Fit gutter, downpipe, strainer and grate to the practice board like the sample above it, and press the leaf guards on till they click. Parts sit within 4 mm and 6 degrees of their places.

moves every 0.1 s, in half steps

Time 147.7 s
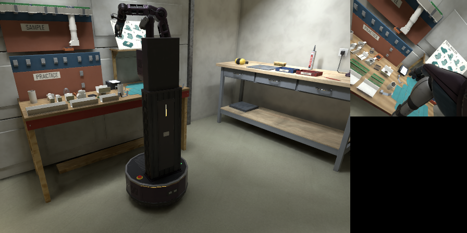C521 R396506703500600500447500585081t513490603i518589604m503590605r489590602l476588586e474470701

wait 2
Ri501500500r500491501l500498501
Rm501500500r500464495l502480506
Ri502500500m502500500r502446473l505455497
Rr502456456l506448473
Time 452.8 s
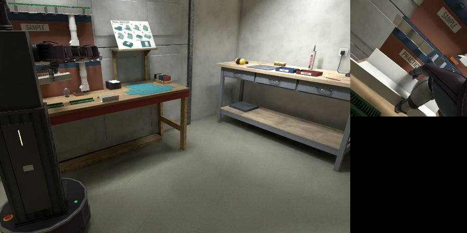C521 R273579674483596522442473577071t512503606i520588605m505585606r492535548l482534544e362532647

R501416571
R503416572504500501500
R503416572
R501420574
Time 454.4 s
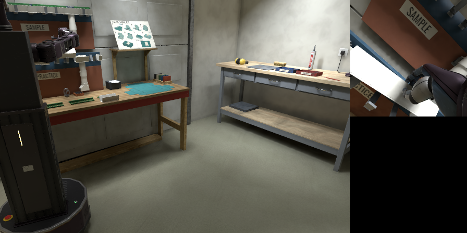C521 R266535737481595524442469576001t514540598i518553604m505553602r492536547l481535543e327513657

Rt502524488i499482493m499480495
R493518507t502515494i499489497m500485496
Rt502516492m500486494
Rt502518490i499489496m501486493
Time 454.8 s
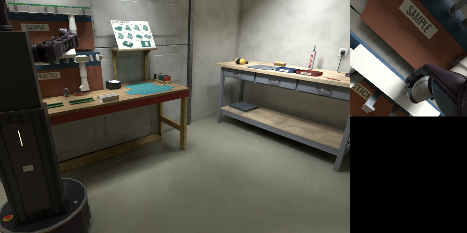C521 R266535737481595525443468576000t514540599i519550604m503550604r492536547l481535543e326513657

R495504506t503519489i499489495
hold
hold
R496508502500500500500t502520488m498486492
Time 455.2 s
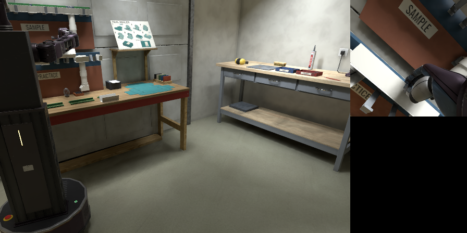C521 R266534738481595525443469576000t515540599i520550604m506550604r492536547l481535543e326512657

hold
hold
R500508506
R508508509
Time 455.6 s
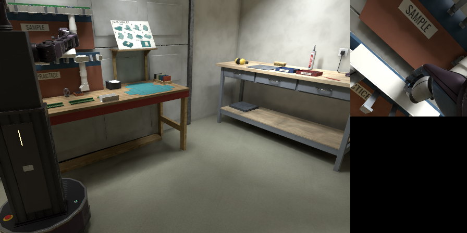C521 R266534738481595525443469576000t515540599i520550604m503550604r492536547l481535543e326513657

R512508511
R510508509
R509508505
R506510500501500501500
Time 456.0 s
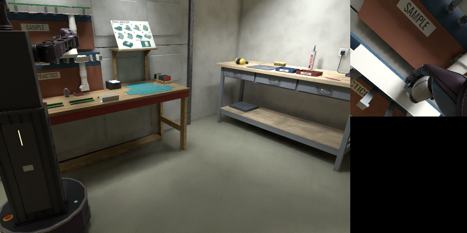C521 R269535739481595525443469576000t515541599i520550604m503550604r492536547l481535543e327513657

R505514494504500501500
R509520490506500502500
R510524485504500504500
R509528484506500505500
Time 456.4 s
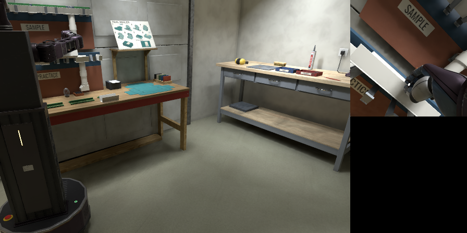C521 R271538737478593528444464574000t515541599i519549604m503549604r492536547l481535543e334515657

R509528484507500504500
R506526487504500504500
R501518490
R497510495500500500500
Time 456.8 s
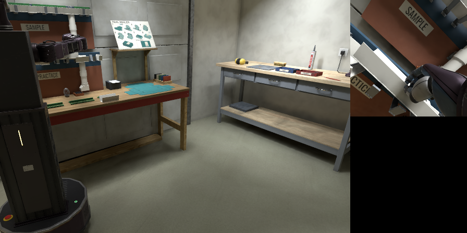C521 R272541736476592531445460573000t515541599i519549604m503549604r492536547l481535543e340518656

hold
hold
R501516493510500504500
R503530487519498509500
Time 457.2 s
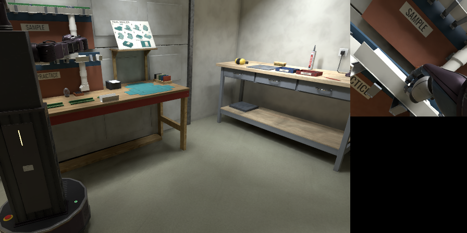C521 R273543735474589536446455571000t515541599i519549604m503549604r492536547l481535543e342518655

R505536486523496510500
R502534486520496507500
R499532489517498507500
R498528490513500509500e517534493
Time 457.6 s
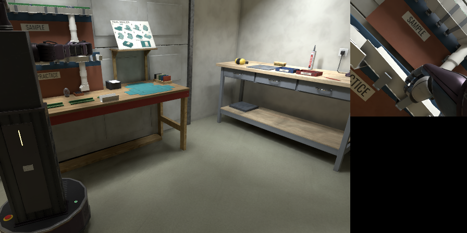C521 R274549734467582548448442563000t515541600i519549604m503548603r492536547l481535543e349526653

R500524492510500506500t501520487m501488493
R498522493507500504500
R498516496504500504500
R499512499503500503500
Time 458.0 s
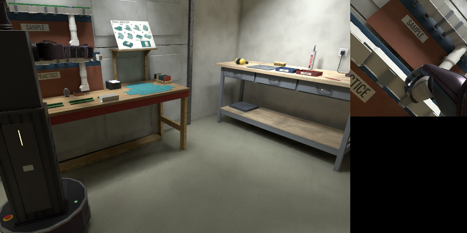C521 R274551733464578552450437559000t514541599i519550604m502549604r492536547l481535543e351531652

hold
hold
Rt502518489i498488495m502486493
hold
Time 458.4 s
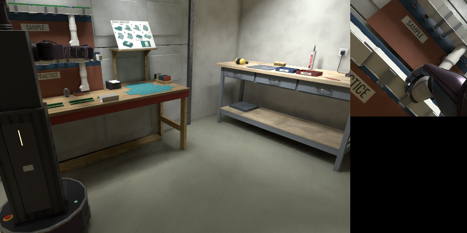C521 R274552733464577552450436559000t514542599i519550604m505549604r492536547l481535543e351532652

hold
Rm498487494
R496508502
R499508504
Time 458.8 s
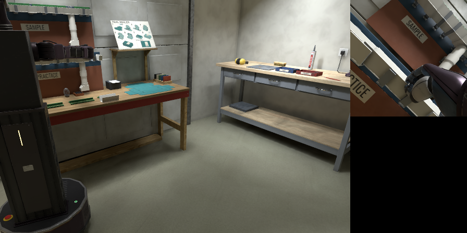C521 R274552733464577552450436559000t514542599i519550604m504549604r492536547l481535543e351532652

R502508504
R502510504
R499510501
Rm500487493
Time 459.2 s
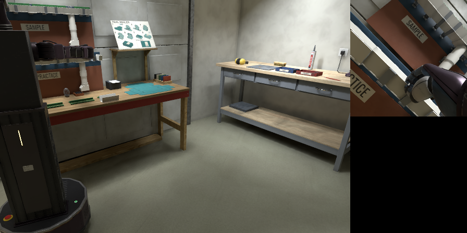C521 R274552733464577552450436559000t514542599i519550604m504549604r492536547l481535543e351532652

R496508502
hold
Rm502486492
hold
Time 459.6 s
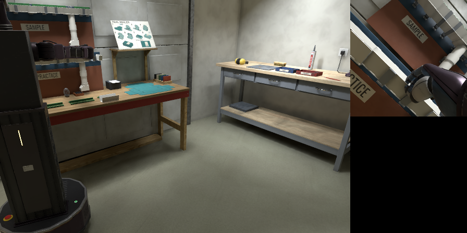C521 R274552733464577552450436559000t514542599i519550604m504549604r492536547l481535543e351532652

hold
Rt501510495i499494498m500493497
Rt499500500i499500500m498500500
Rt499498500i500502500m497502500
Rt499496500i500504500m498504500
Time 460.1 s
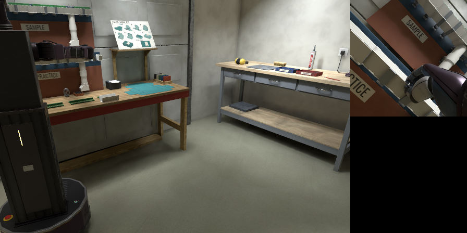C521 R274552733464577552450437559000t514540599i519552604m503551605r492536547l481535543e351532652

R497506500t499486503i501510501m499509500r500500501l500500501
Rt499480504i501510501m501509500r500500503l501498504
Rt499481504i501505501m502506501r500499503l500499503
Rt500489503r500498505l501498504
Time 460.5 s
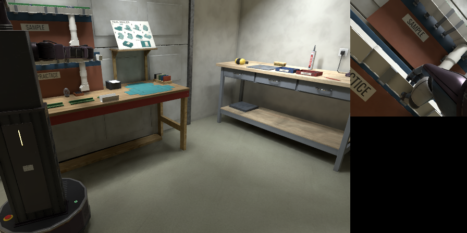C521 R274553734464578552450437559022t513526602i520561605m503559605r492536549l482534545e351533652

Rr500499503l500500503
Rm501500500r500500503
Rr500500502l500500501
R500498494l501499502
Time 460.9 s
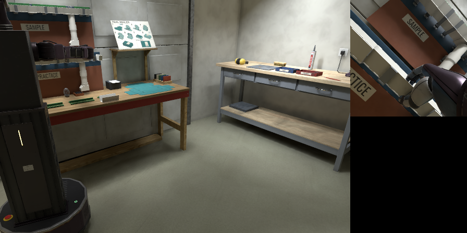C521 R274553733464578552450437559030t513518605i520560605m505560605r492535554l482533549e351533652

Rr500500501
Rr500500501
hold
Rr500499501
R502488491t500489500i500512500m500512500
R513470479t500477500i500524500m500524500
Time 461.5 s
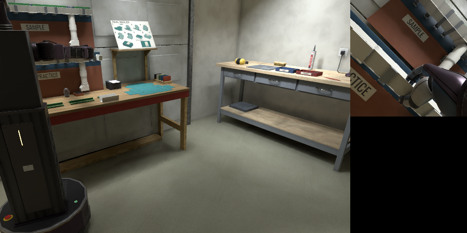C521 R274553733464578552450437559033t513517605i520562605m505562605r492534555l482532550e352532652

R529474461499502499500t500473498i500527499m500527500
R545504444494504498500
R553530432491506498500
R555542429491506498500
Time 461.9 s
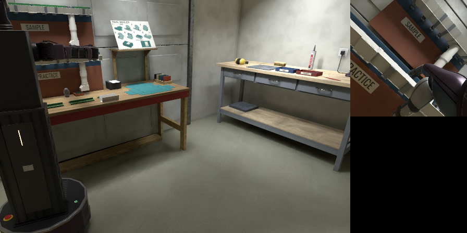C521 R283552723467580550451440563081t513491603i520589604m505589606r492534555l482533550e363533646

R555548429491504495500
R555550429491504495500
R553552432490506496500
R554556433490506496500
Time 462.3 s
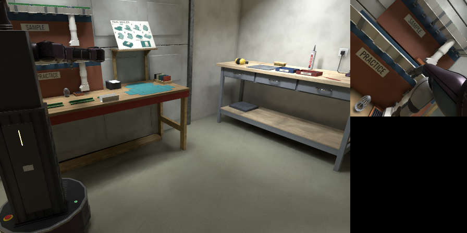C521 R295563708471583547452445568081t513490603i520589604m505589605r492534555l482533550e376535635

R553558437488506495500
R552560439488508495500
R550562440488508495500
R548562443488508495500
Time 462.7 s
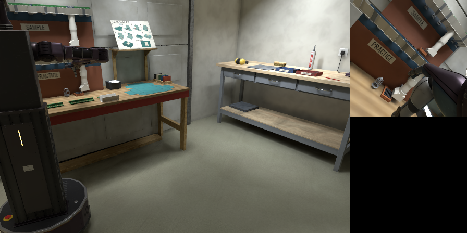C521 R307575696476587542454452575081t513490603i520589604m505589605r492534555l482533550e384534625

R541558451488506495500
R532546461491506495500
R520530475494504498500
R508514488
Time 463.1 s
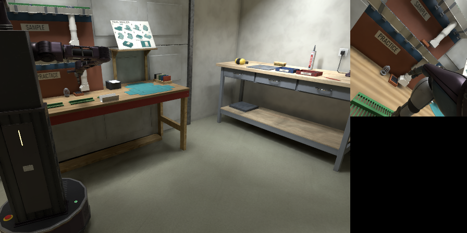C521 R314585687480590538457457579081t513490603i520589604m505589605r492534555l482533550e388532620

R500504497499500499500
hold
hold
hold
hold
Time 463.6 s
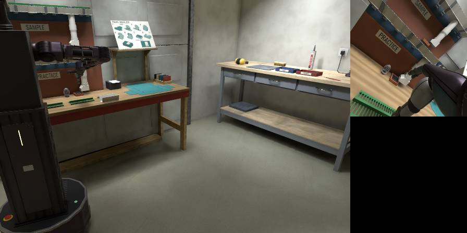C521 R315586687480591537456458580081t513490603i520589604m505589605r492534555l482533550e388532620

hold
R499500501
hold
R497500500
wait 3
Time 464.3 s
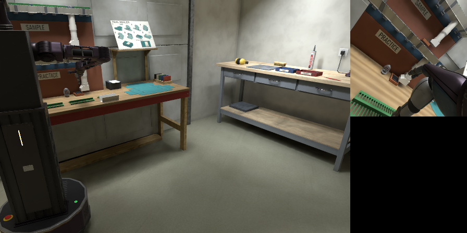C521 R315586687480591537456458580081t513490603i520589604m505589605r492534555l482533550e388532620

B500497502
B501490506
B503479512
B505469518
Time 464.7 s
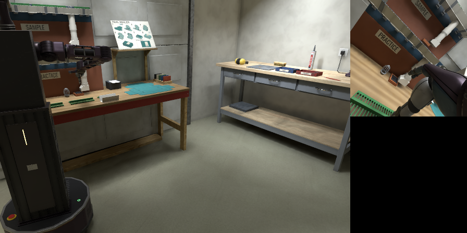C521 R316585690480591537454458578081t513490603i520589604m505589605r492534555l482533550e390532624

B507460524
B508454528
B508449531
B509447533
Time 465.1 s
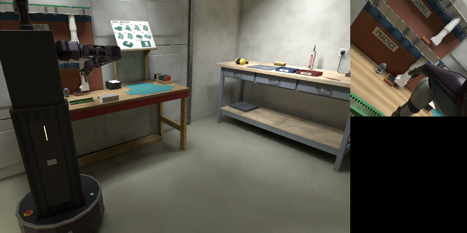C521 R322586704476591534448458574081t513490603i520589604m505589605r492534555l482533550e401532643

B509445533
B509445533
B509448532
B508454528
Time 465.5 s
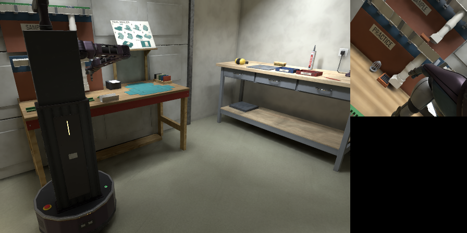C521 R327586719473591532441458569081t513490603i520589604m505589605r492534555l482533550e411532666

B506461524
B505468519
B504477513
B502488507
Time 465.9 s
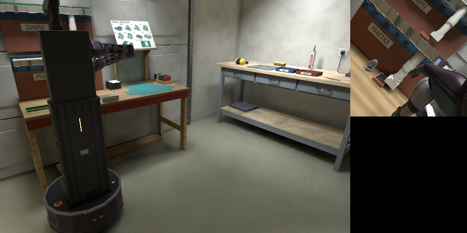C521 R328586728471591530437458566081t513490603i520589604m505589605r492534555l482533550e416532681

hold
hold
hold
hold
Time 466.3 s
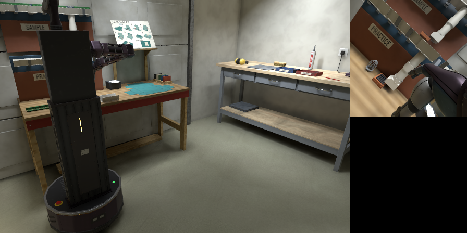C521 R327586727471591531437458565081t513490603i520589604m505589605r492534555l482533550e416532682

hold
hold
hold
hold
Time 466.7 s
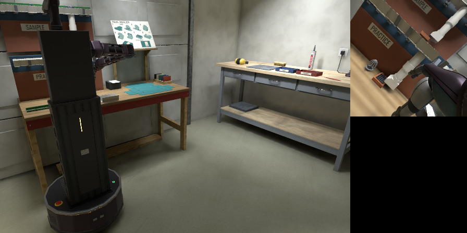C521 R328586727471591531437458565081t513490603i520589604m505589605r492534555l482533550e416532682

hold
R518514486499502499500
R539530471496504496500
R558542458494506495500
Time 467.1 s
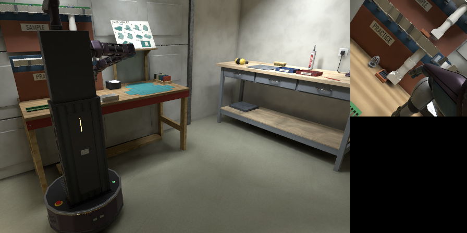C521 R333590724474592529438460568081t513490603i520589604m505589605r492534555l482533550e418531680

R568550451493508493500
R572552449491508492500
R573554448490506494500
R572558449490506494500
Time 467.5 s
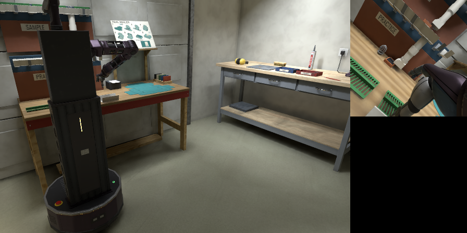C521 R349601713479595525440468573081t513490603i520589604m505589605r492534555l482533550e423525675

R567560452491506492500
R553564464493506493500
R537564477494506495500
R516552491
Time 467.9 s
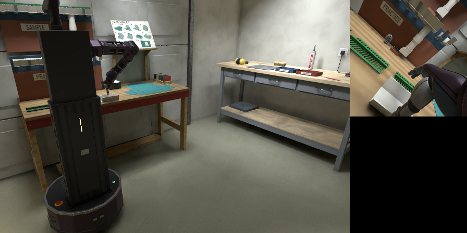C521 R360615706484596521442474577081t513490603i520589604m505589605r492534555l482533550e423526674

R504534498
R496520502
R496510502
hold
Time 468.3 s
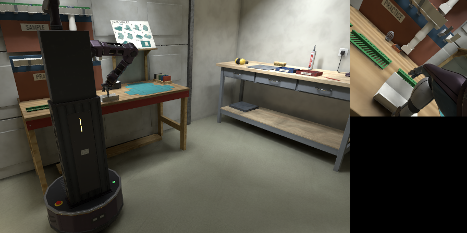C521 R360619707484597521442474577081t513490603i520589604m505589605r492534555l482533550e422530675

hold
hold
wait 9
R496512502
R495524506
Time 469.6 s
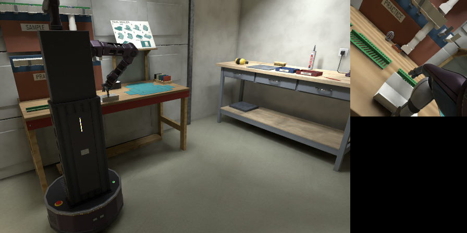C521 R360619707484597521442474577081t513490603i520589604m505589605r492534555l482533550e422531676

R493532507
R495532506
R493526505
R495518503
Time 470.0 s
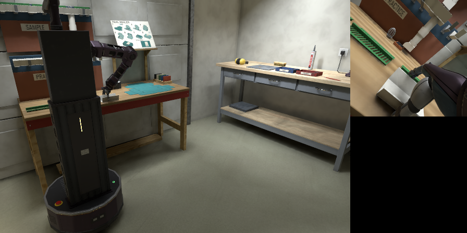C521 R359626708484597521442474577081t513490603i520589604m505589605r492534555l482533550e419536677

hold
R499502499
R499500499
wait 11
Rt500511502i500495501m500495500
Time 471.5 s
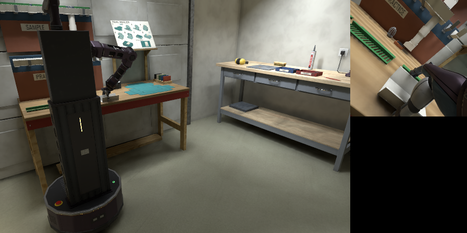C521 R359627709484597521442474577081t513490603i520589604m505589605r492534555l482533550e419537678

hold
Ri500494501
Rt500501501i500499501m500495500
Rt500499500
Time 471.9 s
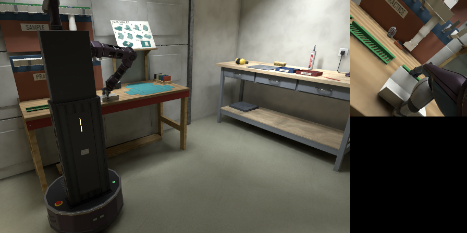C521 R359627709484597521442474577078t513495604i520588605m505584605r492534555l482533550e419537678

Rt500506501i500495501m500499500
Rt501525501i499486503m500493501r500500498l500500498
Rt502539497i499479502m500485499
R499492499t502542494i498475502m500479498r500500497
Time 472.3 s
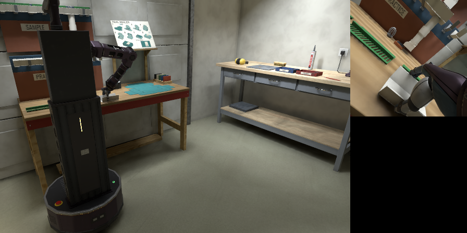C521 R359627709484597521442474577070t513503605i520587605m505583605r492534554l482533549e419537678

R499472499t502538494i498474502l501500498
R496448502t502536494m500479498r500500498
R492424509r500500498l501500498
R483412519
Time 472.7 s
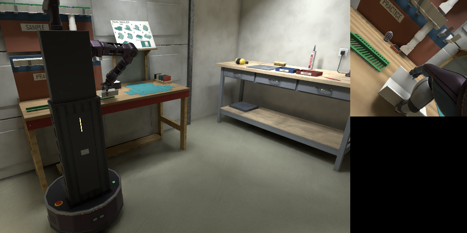C521 R358615710484597521442474577069t513503605i520586605m505583605r492534551l483533547e422530676

R471408533r500500498l500500498
R466408542501500501500
R462408546r500500498l500500498
R460406548501500501500
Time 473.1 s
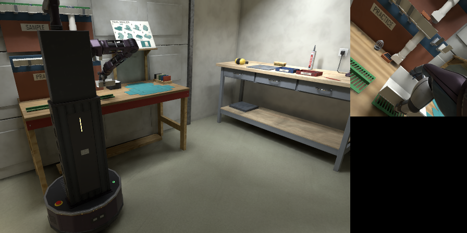C521 R351596719484596521442473577069t513503605i520586605m505583605r492533549l483533545e424522673

R460406548501498501500
R460406548
R460406548501500501500r499501499l500501499
R460408548
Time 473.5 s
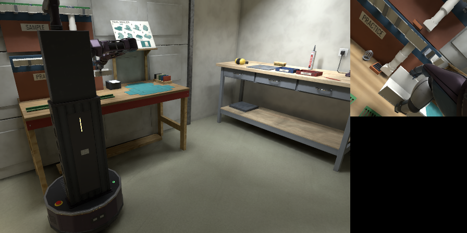C521 R342576729483596522442472576069t513503605i520586605m505583605r492534548l482533544e423521675

R462410549501500501500
R459410549503500503500
R457412548r500501499l500501500
R455414551e450536550
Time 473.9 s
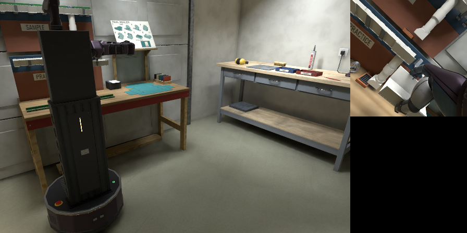C521 R334557740482596523442471576069t513503605i520586605m505583605r491535548l482534543e417527681

R454416555503500500500
R451420558
R450426562
R444436568
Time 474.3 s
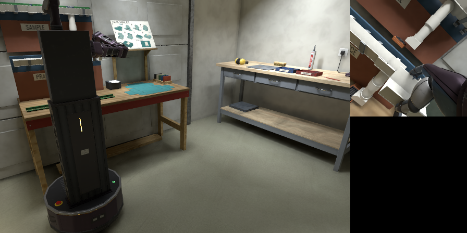C521 R324541753482596523442471576069t513503605i520586605m505583605r491535547l482534543e401533693

R442448571504500501500
R442466571
R447488568
R457504558
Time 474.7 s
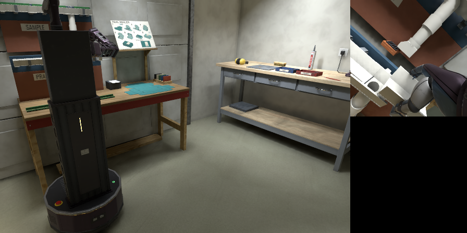C521 R313535766481595524442470575069t513503605i520586605m505583605r491535547l482534543e381532701

R471514539
R484516521
R495510509
R497504503501502501500
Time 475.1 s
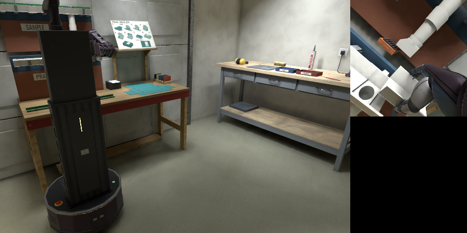C521 R309538772481595524442469575069t513503605i520586605m505583605r491535547l482534543e374532703

hold
hold
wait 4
R501498496
hold
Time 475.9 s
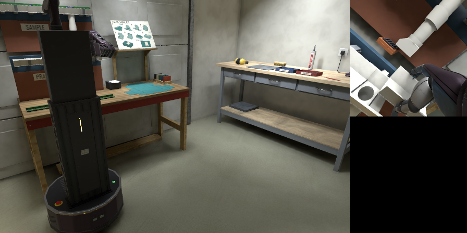C521 R309538773481595525443469576069t513503605i520586605m505583605r491535547l482534543e374533702

hold
R500498494
hold
hold
R500510497499500499500
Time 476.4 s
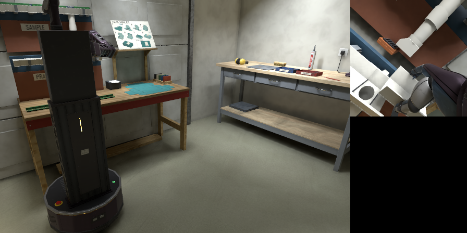C521 R309538772481595525443469576069t513503605i520586605m505583605r491535547l482534543e375533702

R503524497497502497500
R503532497497502497500
R504534498
R506532500t501537495i500475503m499479499r500501499l500501499
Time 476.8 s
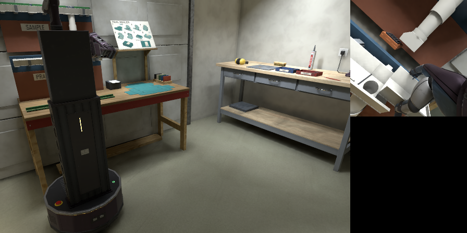C521 R309545772483596523443471577069t513503605i520586605m505583605r491535547l482534543e376535702

R504530501
R504524501
R507518501
R507510501
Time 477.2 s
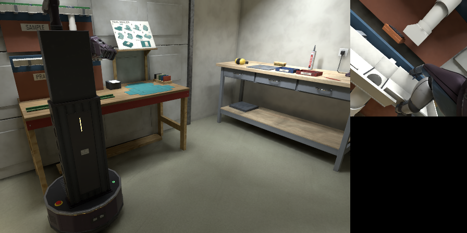C521 R311551773483596523443471577069t511503605i521586605m505583606r492536546l482535542e377538701

R506506500
R501506499
R501506499
R500506497
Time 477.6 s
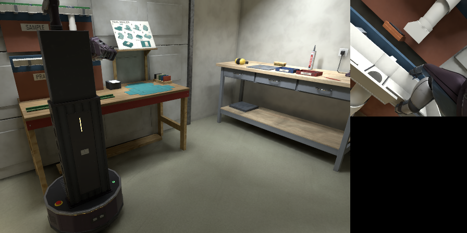C521 R311552774482596523443471577069t512503605i521586605m505583606r492536546l482535542e377539701

R500506494t503537495i498474502
hold
hold
Rt500521500i500492502m500497501
